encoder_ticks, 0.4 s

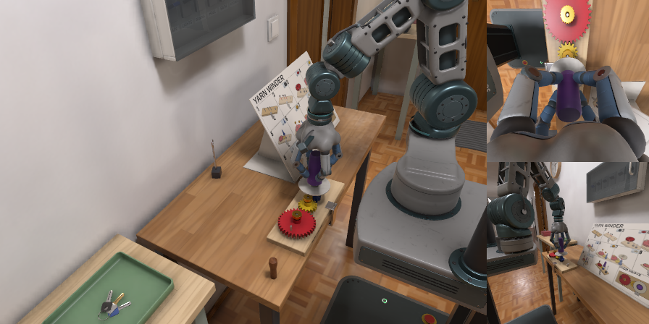R joints 82 -113 7 133 0 40 76, 325 -19 888, 1 0 -100, 71 -71 1, 32, tips 0 -25 155, 26 0 157, 0 26 156, -25 0 156. Torso joints 577. Base. Camera 56 713 1500, 45 -66 -60, -85 -52 -7
2981,757,2128,3556,2052,2503,2915,32,0,-25,155,26,0,157,0,26,156,-25,0,156,577,0,0,2048

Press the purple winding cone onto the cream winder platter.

2980,762,2120,3553,2048,2517,2914,17,0,9,134,-24,0,116,0,-23,117,23,0,117,577,0,0,2048
